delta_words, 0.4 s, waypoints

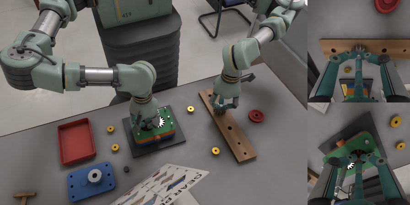R -57 688 418, 1 100 0, -74 0 67, 9, tips 0 -13 146, 11 6 146, -10 6 146. L 220 705 499, 0 100 0, 74 0 -67, 11, tips 0 14 145, 11 -7 145, -11 -6 145. Base. Camera 763, -4 80 59, 100 5 0

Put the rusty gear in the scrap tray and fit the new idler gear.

R up 14 close 9t500512494i486490491m514491491 L up 15 close 11t500492496i490507494m511506494 B500500500
